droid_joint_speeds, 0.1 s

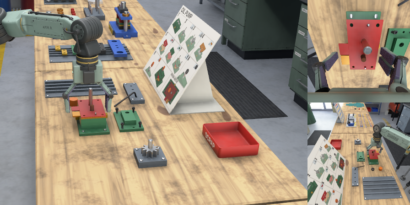R joints -63 110 74 113 -114 -96 42, 645 17 54, 0 0 -100, 100 -10 0, 108. Torso joints 561. Base. Camera 388 -1304 668, 31 86 -40, 95 -32 4

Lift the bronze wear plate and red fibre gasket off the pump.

[0.01, 0.00, 0.01, 0.00, 0.01, 0.00, 0.00, 0.44, 0.000, 0.000, 0.000, 0.00]
